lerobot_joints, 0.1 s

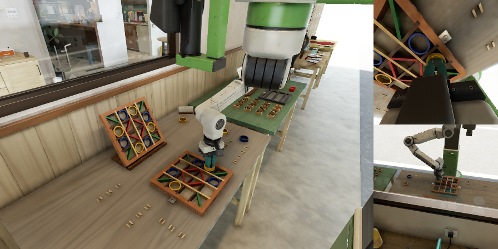R joints 77 78 -136 135 -134 69 -79, 494 -47 40, 0 0 -100, -49 -87 0, 11. Torso joints 526. Base. Camera 175 571 650, 51 -70 -51, -80 -60 2
{"j1.pos": 77.1, "j2.pos": 78.1, "j3.pos": -136.3, "j4.pos": 135.2, "j5.pos": -133.6, "j6.pos": 69.3, "j7.pos": -78.8, "grip.pos": 12, "t1.pos": 525.9, "forward.pos": 0.0, "left.pos": 0.0, "turn_left.pos": 0.0}

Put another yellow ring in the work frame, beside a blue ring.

{"j1.pos": 77.0, "j2.pos": 77.7, "j3.pos": -136.9, "j4.pos": 134.4, "j5.pos": -134.2, "j6.pos": 68.8, "j7.pos": -78.9, "grip.pos": 15, "t1.pos": 525.9, "forward.pos": 0.0, "left.pos": 0.0, "turn_left.pos": 0.0}
